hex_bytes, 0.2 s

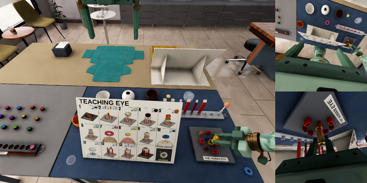R 364 584 236, -56 74 38, -54 2 -84, 24. L -66 154 354, 0 100 -1, 100 0 -3, 110. Base. Camera 659, 0 74 67, 100 0 0

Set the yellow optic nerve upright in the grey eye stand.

8087FB8167E873081CDC7800800800800800800000800800800
